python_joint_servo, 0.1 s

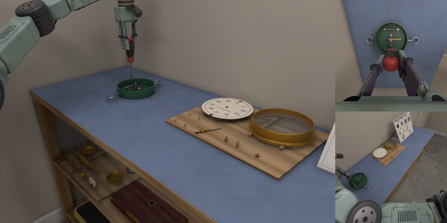R joints -50 109 83 52 79 107 81, 814 241 207, 0 0 -100, -100 -7 0, 31. Torso joints 619. Base. Camera 201 -767 444, 56 71 -42, 77 -63 -3
arm.servo_j([-0.872, 1.908, 1.448, 0.909, 1.370, 1.869, 1.413])
arm.gripper.move(0.031)
torso.move(0.619)
base.move(0.000, 0.000, 0.000)

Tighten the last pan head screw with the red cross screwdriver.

arm.servo_j([-0.867, 1.920, 1.474, 0.897, 1.349, 1.858, 0.913])
arm.gripper.move(0.022)
